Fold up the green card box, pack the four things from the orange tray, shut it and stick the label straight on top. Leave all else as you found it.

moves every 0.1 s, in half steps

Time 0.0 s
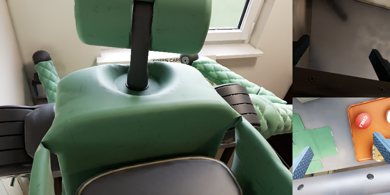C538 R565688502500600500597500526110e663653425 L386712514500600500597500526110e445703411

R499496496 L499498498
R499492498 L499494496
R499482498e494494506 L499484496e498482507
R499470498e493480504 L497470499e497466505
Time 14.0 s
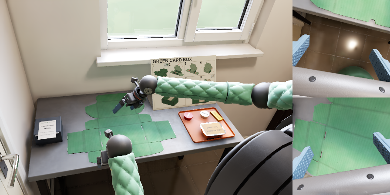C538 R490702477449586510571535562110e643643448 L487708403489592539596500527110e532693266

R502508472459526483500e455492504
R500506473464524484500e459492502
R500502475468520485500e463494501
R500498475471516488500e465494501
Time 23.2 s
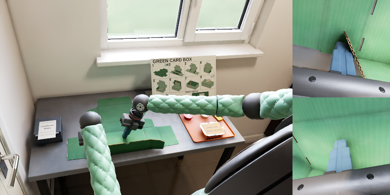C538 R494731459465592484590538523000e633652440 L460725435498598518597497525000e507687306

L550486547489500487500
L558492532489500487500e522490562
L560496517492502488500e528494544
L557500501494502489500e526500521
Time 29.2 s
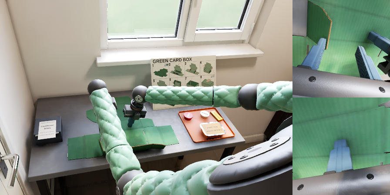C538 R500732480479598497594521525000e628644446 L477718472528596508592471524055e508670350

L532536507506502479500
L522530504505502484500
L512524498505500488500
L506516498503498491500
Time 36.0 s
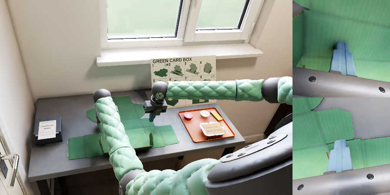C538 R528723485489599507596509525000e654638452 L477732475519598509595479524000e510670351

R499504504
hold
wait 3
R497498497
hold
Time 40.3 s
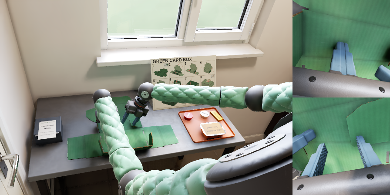C538 R497725477461592489589540524055e637646445 L476732475518598509595480524000e510670350

R501492497503502503500
R508470500505502494500
R511452503508502491500
R511446501510502491500
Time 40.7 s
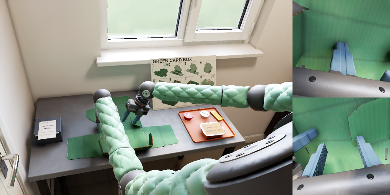C538 R499720478463592493589538523055e639645447 L476732475518598509595480524000e510670350

R511448501510502491500e493472523
R509458501508502491500
R506476500
R501490497
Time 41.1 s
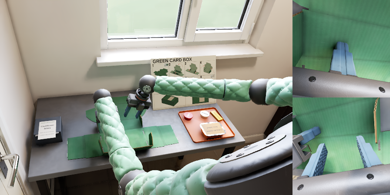C538 R501712478468595499592532524055e641640450 L476732475518598509595480524000e510670350

hold
hold
hold
hold
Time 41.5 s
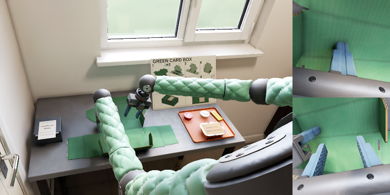C538 R501712478468595499592532524055e641640450 L476732475518598509595480524000e510670350

hold
R518498511498500488473 L513494488501500497500
R539498523497498476500 L524480476505498494500
R549496529495498470500 L539478458514496491500
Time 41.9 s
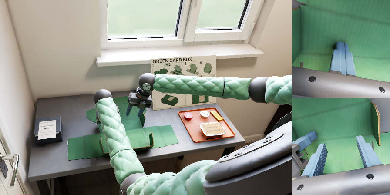C538 R505712481476597497594524524049e640638452 L479730473520597511594478525000e512673347

R553498527496498468500 L553482441519496488500
R551504528496498468500 L558488431521496485500
R543512529495498472500 L555490435521496487500
R526528521497498482500 L543500451516496491500
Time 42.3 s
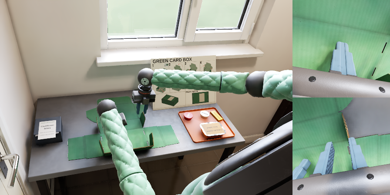C538 R515713488498600494597504525028e636633455 L490727460527593525591467523000e524684329

R507544510500500492500 L526510471508498493500
R495548506e458510488 L513514488
R494544506 L505512494501500497500
R497524503 L502508499
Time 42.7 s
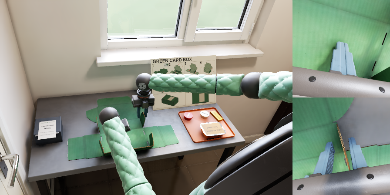C538 R516723490502600493597500525028e630635453 L494730457530591529590463523000e528686324

L501508497
L501506497
L501510497
L501510497
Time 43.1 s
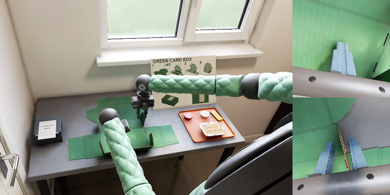C538 R516724490501600493597500525028e630635453 L494731457530591530590463523000e528686324

R499498498
hold
hold
R499496498500500500496
hold
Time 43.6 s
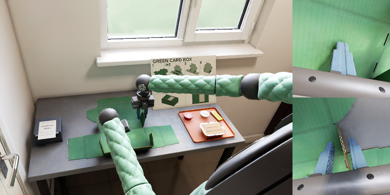C538 R516724490501600493597500525028e630635453 L494731457530591530590463523000e527686324

R499496498500500500496
hold
R499498496500500500496
hold
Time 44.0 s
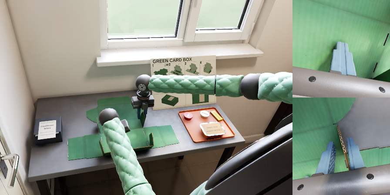C538 R516725490501600493597500525020e630635453 L494731457530591530590463523000e527686324

hold
R501496497500500500496
hold
R499496498500500500496
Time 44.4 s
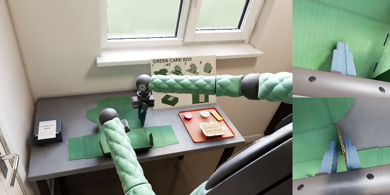C538 R516724490501600493597501525016e630635453 L494731457530591530590463523000e527686324

hold
R499498498500500500497
hold
R499496498500500500497
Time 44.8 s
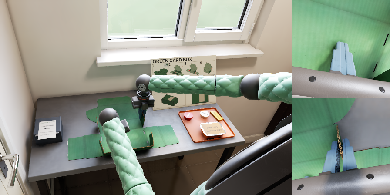C538 R516725490501600493597501525003e630636453 L494731457530591530590462523000e527686324

R499496498
hold
R499494496502500499500 L501510497
R495492491 L501514497
R495486483504500501500 L502516499
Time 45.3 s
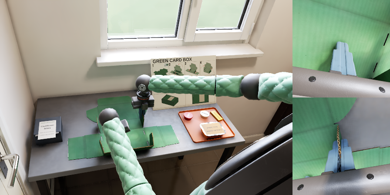C538 R516724490501600494597500525003e630636453 L494731457530591530590462523000e527686324

R499478475507500502500
R500474466514500504500
R503474457523500507500 L504516499
R505478448528500510500
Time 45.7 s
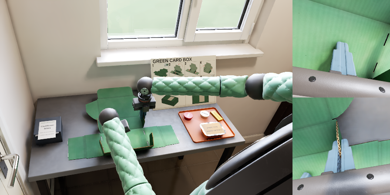C538 R517721485499600507597499525003e637636453 L494731457530591529590462523000e527686324

R505484444530500509500
R504492446530500509500e525510494
R501498451531498511500e521512493
R501504458533496511500e517518488
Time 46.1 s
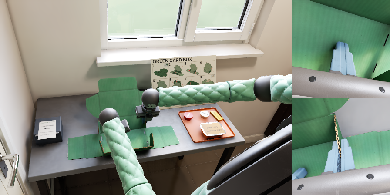C538 R519719476493594532597499524003e645637453 L494731456530591529590463523000e527686324

R500508460532498509500e512522484
R499510465528498510500e505522484
R499512469524496509500
R498512473517496507500
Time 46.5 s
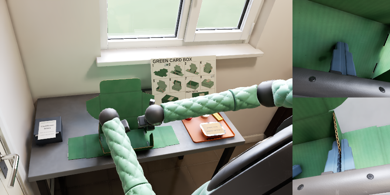C538 R520721471488583554597499523003e648642450 L494731456530591529590462523000e527686324

R496514480
R495516485
R494518489
R496518493
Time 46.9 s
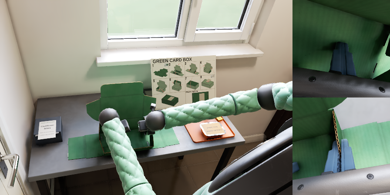C538 R521723469487581558597500523004e648644448 L494731456530591529590463523000e527686324

hold
hold
hold
L499492498500500500540
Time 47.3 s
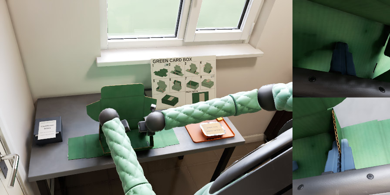C538 R521724468487581557597500523003e648644448 L494731456530591529590462523000e527686325

L498464494501500502540
L497434490503498501540e503498503
L493412485503498501538e501496504
L479416479507498510500e492500494
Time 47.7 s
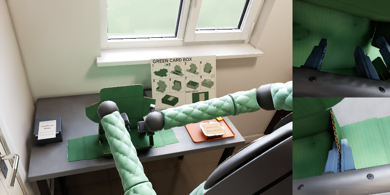C538 R520724469486581557597500524003e648644448 L493719455529591530590463523050e528686323

L463436476514498519500
L452462475518496524500
L447478477519494526500
L445488479519494528500
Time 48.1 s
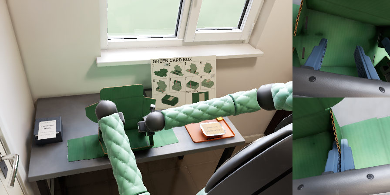C538 R520724469485581556597500525003e648644448 L482710450511590543595478523050e526689314

L447490479521496527500
L449490478521496527500
L449494478519494528500
L454510481519494526500
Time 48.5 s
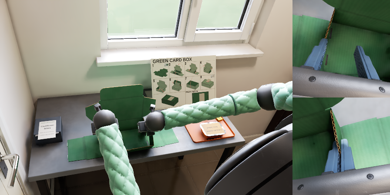C538 R520724469485581556597500525003e648644448 L471709446491583556597494524050e524691303

L464530484515496521500
L480548490508498512500
L492558496
L499556498
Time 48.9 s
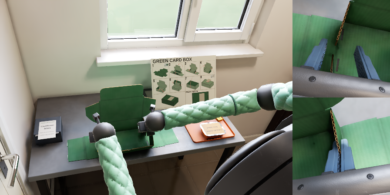C538 R520724469485581556597500525003e648644448 L467720445484579560597500525050e524692296

L501548497
L501532497e505498509
L499516498e504498511
L499508498
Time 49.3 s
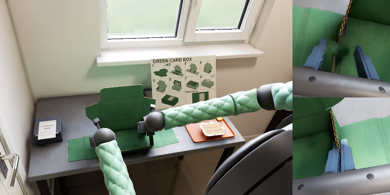C538 R520724469485581556597500525003e648644448 L467726444484579560597500525050e526692295

L500510500
L499508509
L497506516
L496506522
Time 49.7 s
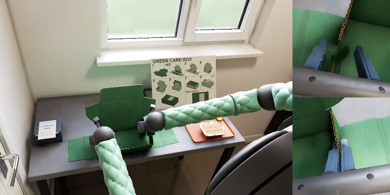C538 R520725469485581556597500525003e648644448 L466726447484579559597501525050e525692298

R499502496500500500500 L495508525
L496508522
L497506518
R501502497 L499504509
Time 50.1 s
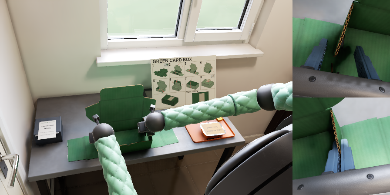C538 R520725469485581557597500525003e648644447 L465727451485580559597500525050e523691302

hold
hold
hold
L500502500504500501460
L499502504504500501460
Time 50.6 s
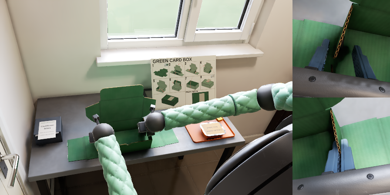C538 R520725469485581557597500525003e648644448 L465727452485579559597500525032e523691303

R499502496500500500500 L499502503502498499460
L500502500502498499478
L499502498
R501502497
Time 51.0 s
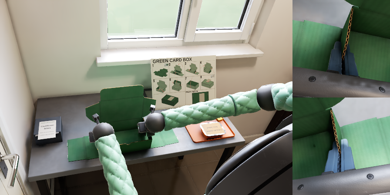C538 R520725469485580558597500525003e648644447 L465727453484579559597500526002e523691304

hold
hold
R499502498498500501510
hold
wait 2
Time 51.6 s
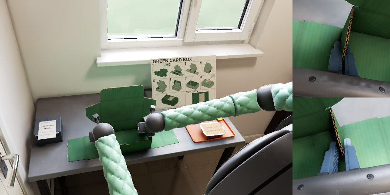C538 R520725469485581557597500525013e648644447 L465727453484579559597500526002e524691304

R502484493
R506460486
R512442479e511482515
R521432474502500499500e518478517
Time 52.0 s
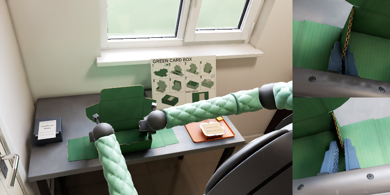C538 R521718466485581557597501525013e651642449 L465727452484579559597500526002e524691303

R542442468506500500500e537484509
R570470461511500503500e560494498
R588490460516500503500e575500491
R594496460518500503500e578500488
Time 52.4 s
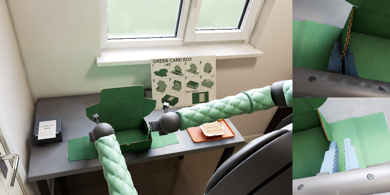C538 R535710459483576563597501525013e664640449 L465727452484579559597500526002e523691303

R592504459518498503500e575502485
R584514459518500505500e565506480
R568528462516500505500e549512476
R549542464516500503500e530520474
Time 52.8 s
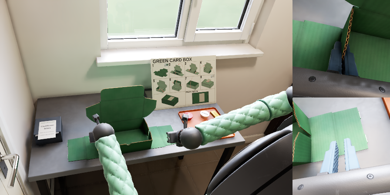C538 R553713451480567572597501526013e679641445 L465727452484579559597500526002e523691303

R537552465516500503500e514528472
R529550472513500502500e507526475
R519536479509500501500e503520482
R509514489e498510492
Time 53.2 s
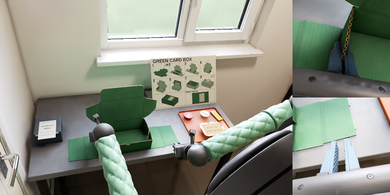C538 R559723445479560577597500526013e682646440 L465727452484579560597500525002e523691303

Re496502499
hold
hold
R498512501500502500540 L497502497502500493500
